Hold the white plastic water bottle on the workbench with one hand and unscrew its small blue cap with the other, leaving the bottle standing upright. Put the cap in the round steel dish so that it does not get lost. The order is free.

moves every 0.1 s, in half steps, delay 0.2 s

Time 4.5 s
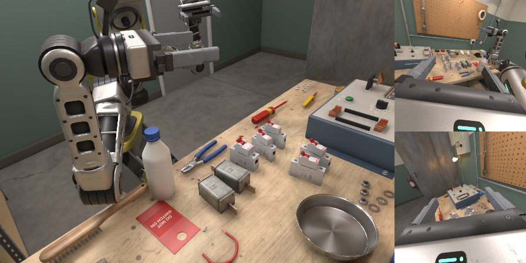C534 R505533367593507535535499406110e444601356 L505549505528507404404502472110e492616574

hold
R503500508502498505500 L502502505500504500500
R508502523507496513500 L502508513500512500500
R514506546515496528500 L497524489502518501500
R520514569524496544495 L484544444502522501500
R518524577528500558500 L476556408500522500500
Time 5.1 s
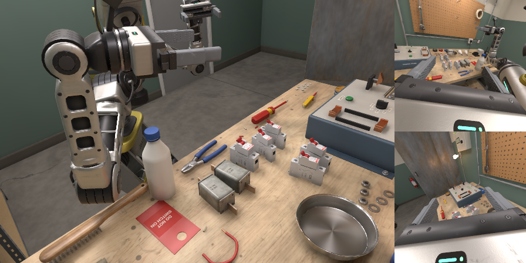C534 R507534372591515538537508407110e443597354 L505552505521508402402502479110e491618572

R512534576530508568490 L473558393500520500500
R502544564530522572500 L472558390500516500500e489544435
R495550549530534572491 L471558388502512501500e486542432
R486554531529544569500 L471556388501512503500
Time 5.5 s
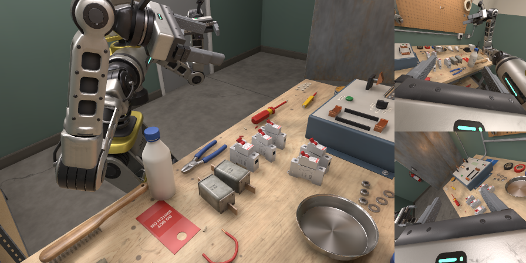C534 R509539386581543540524537410095e441585352 L501562487507508401400502493110e489625564

R477554517525554568490 L471556388500512500500
R469554504523562564500 L471556388500512500500
R463552492523570560492 L471556388500510500500
R466542487517560545500 L476546408502508501500
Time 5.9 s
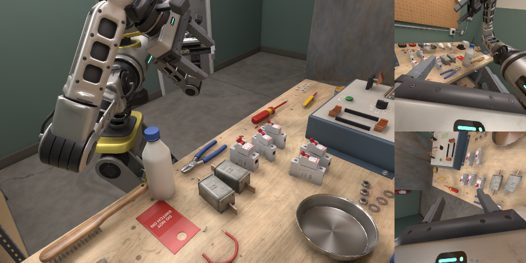C534 R506551392562574526469553421076e439570351 L495574463498508400400501502110e486634549

R475526487510542528500 L486530441502506501500
R482514491507528517500 L493520462
R486510493504524514500 L493518469500502500500
R486512493504524514500 L492516469500502500500e489508478
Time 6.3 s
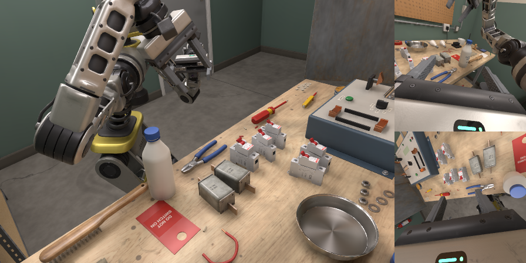C534 R499559389546588513429545446068e439566352 L491582446492508401400501508110e482638539

R486512493504524514500 L492516469500504500500e490506477
R486512493504522514492e486490501 L492516469
R481514492503526515500e476482503 L492518464500504500500
R474514489505534516500e461478505 L490522459500504500500
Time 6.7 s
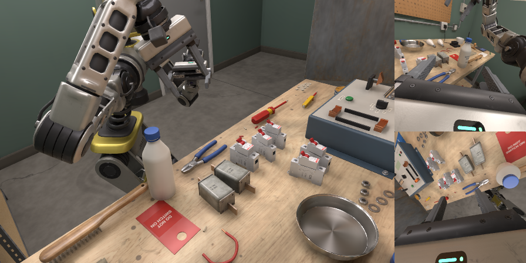C534 R496561388539592509416539461068e439565352 L489586439490508401401501510110e480639535

R472516485505538516500e462478507 L488524453502504501500
R472516485505538516500e462482507 L487526452500504500500
R470518484506540519500e459478510 L486528450500506500500
R454522480508558524500e426454524 L481538429500510500500
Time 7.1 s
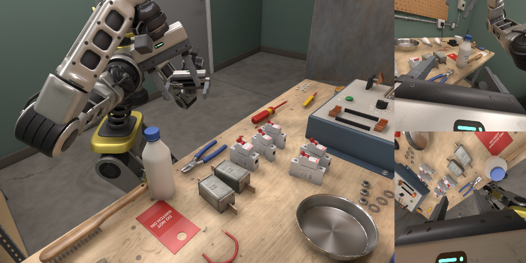C534 R491565385528596503405528488060e431560353 L486591429487508401401500513110e477640529

R437526474509576530500e392422551 L474550407500512500500
R432524475507578529500e387408574 L471554405500512500500
R440520482505570525500e411414580 L475548419500512500500e513484466
R457514487504550518500e447444558 L482536443502508501500e521482482
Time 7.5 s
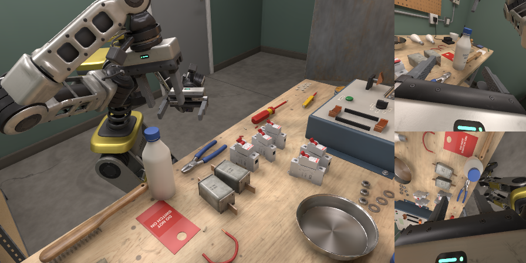C534 R481569380512599499405511530060e417551358 L482599414480508402402501520110e476640522

R475508491503530511500 L491524466502506501500
R488504496503514504500 L495510484
L500504496
hold
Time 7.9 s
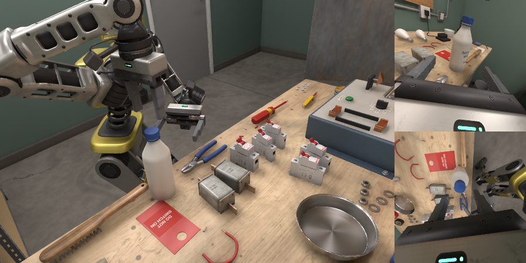C534 R473572378500600500420500560060e404539370 L479606403474509404404500526110e478637517

hold
R499512497497506501500
R499526497496514500500
R499540497496518500500
R499546497496518500500
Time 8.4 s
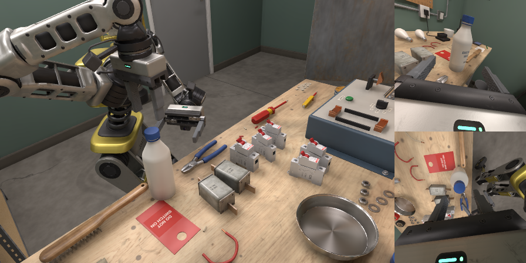C534 R472573378500600499422500563060e403539371 L479606403474509404404500526110e478637516

R499542497
R500534500498504499494
R500524500
R500514500500500500469
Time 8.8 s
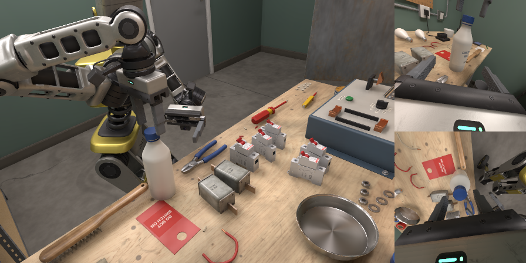C534 R472582377500600497429502570060e401540371 L479606403474509404404500526110e478637516

R500506500
hold
hold
R500502500500500500492
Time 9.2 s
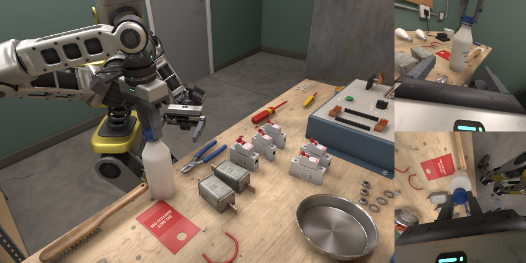C534 R472585377500600497429502570032e401540371 L479606403474509404404500526110e478637516

hold
hold
Le512494507
Le538482518
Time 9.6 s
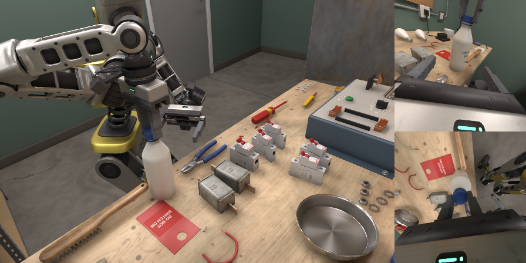C534 R472585377500600497429502570032e401540371 L479606403474509404404500526110e478637516

Le557470525
Le561462525
Le559458525
Le557454521
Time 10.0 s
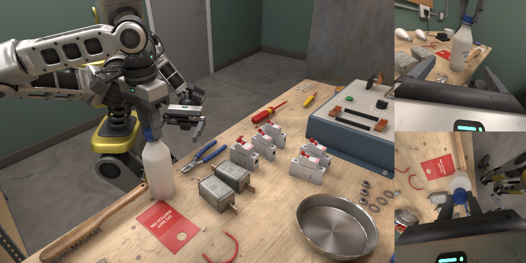C534 R472585377500600497429502570032e401540371 L479606403474509404403500526110e485633520

Le552450516
L499500497e542454511
R500498500 L495500488e521472495
R501494503 L490502477e506486480
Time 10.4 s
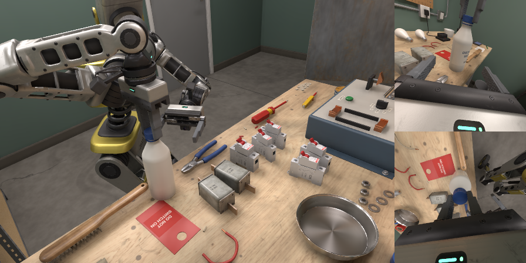C534 R472585377500600497429502570032e401540371 L479606403474509404403500526110e497624524

R502488510502500501500 L484504458e498490461
R502486517503500499500 L481506442e490490445
R501492519503500499500 L480504435
R501498519503500499500 L479506437
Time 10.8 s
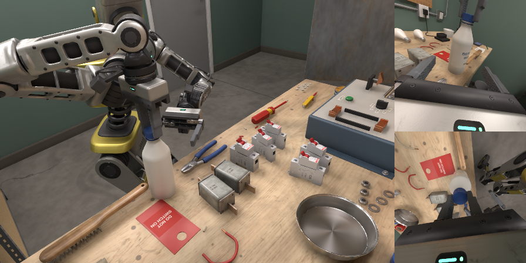C534 R472584378500600497429502570032e402540371 L477607398474509404404500526110e499619520

R501506514 L483506446
R502508510502500501500 L489504460
R500506504 L495502479e505480482
Le518474496
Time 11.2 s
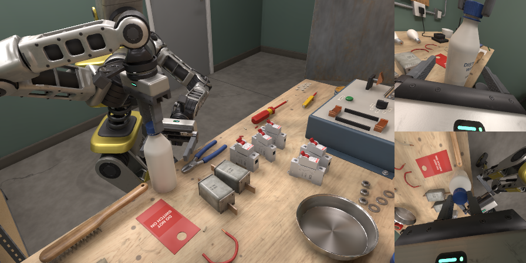C534 R473584382500600499429501570032e402539371 L473608384474509404404500527110e496617508

L500500500500500500480e520474501
R500498500 L499500497
R500500500 L498500490
R500502500
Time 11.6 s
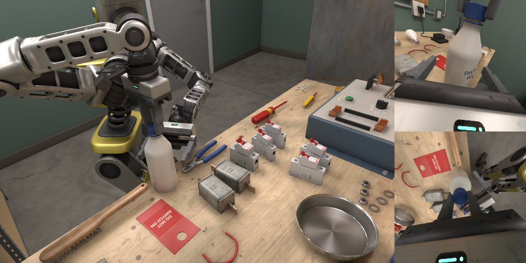C534 R473585382500600500429500570032e402539371 L472608382474509404404500526094e498613505

hold
L500500500
L500500500500500500470
hold
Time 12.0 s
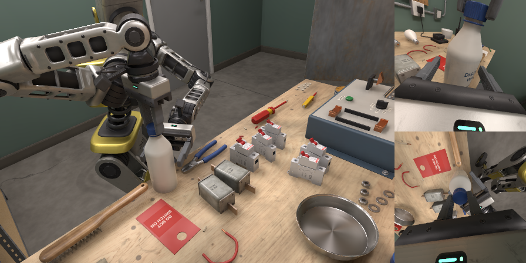C534 R473585382500600500429500570032e402539371 L472608380474509404404500526090e498611504

hold
hold
hold
L500500500500500500493
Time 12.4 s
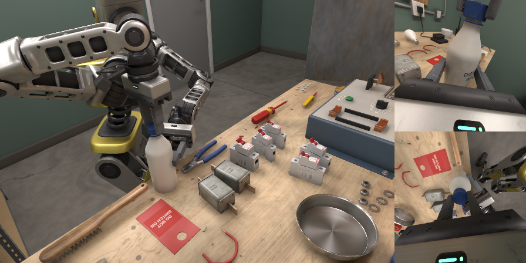C534 R473585382500600500429500570032e402539371 L472608380474509404404500527064e498611504

L500500500500500500504
hold
hold
hold
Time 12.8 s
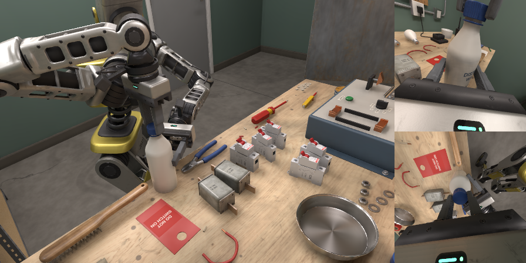C534 R473585382500600499429500570032e402539371 L472608380474509404404500527064e498611504

hold
R500500500502480501500
R500500500502456501500
R497500501502422501500
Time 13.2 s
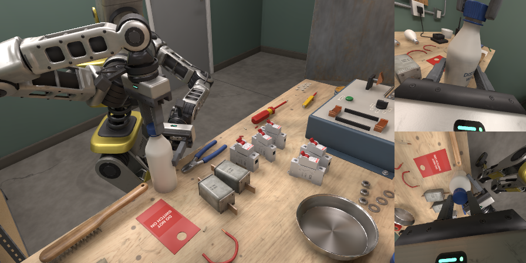C534 R473585382500600500428500570032e402539371 L472608380474509404404500526064e498611504

R497500501499396502500e513536471
R499500502499384502500e509522482 Le504494502
R499500502499384502500e504502497 L497500501499502502500
R500500500500386500500e501504498
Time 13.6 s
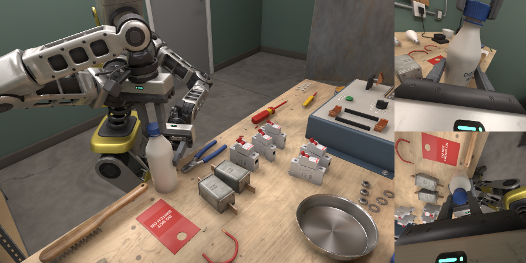C534 R473585382500600500402500519032e404545367 L472608380474509404403500526064e497612504

R500500500500388500500e500502500
R501500498500388500500e501502498
R502500501501388498500e499500502
R502500501501388498500e496498503
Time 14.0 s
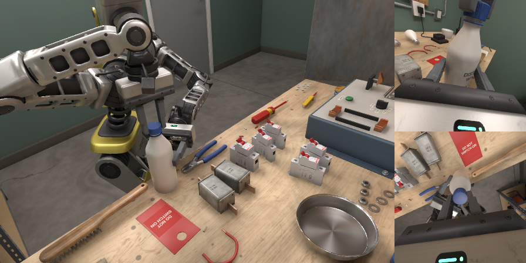C534 R473585382500600500420499441032e405546366 L472608380474509404403500526064e497613504

R502500501501388498500e497500501
R502500501503388499500e497500501
R502500501503388499500e498504499
R501500503503388499500e497502501
